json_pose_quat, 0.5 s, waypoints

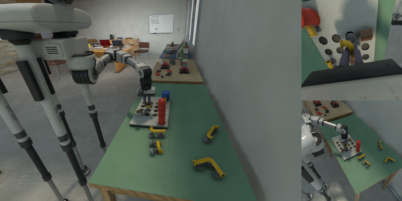R 544 117 80, 1 0 -100, -100 1 -1, 15. Base. Camera 664 -664 538, -11 87 -47, 99 10 -3
{"arm": {"position": [0.544, 0.117, 0.080], "rotation": [0.005, -0.704, 0.710, -0.002], "gripper": 0.015}, "base": [0.000, 0.000, 0.000]}

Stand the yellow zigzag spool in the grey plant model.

{"arm": {"position": [0.545, 0.117, 0.076], "gripper": 0.000}}
